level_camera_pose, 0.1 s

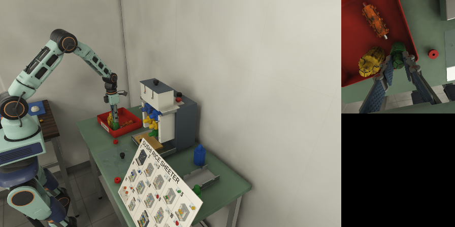R -364 723 1266, -1 100 0, 54 0 -84, 23. Base. Camera 841, 0 48 88, 100 0 0
R409681567499600500554500416023 B500500500

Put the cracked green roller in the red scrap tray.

R409681567500600500554500416044
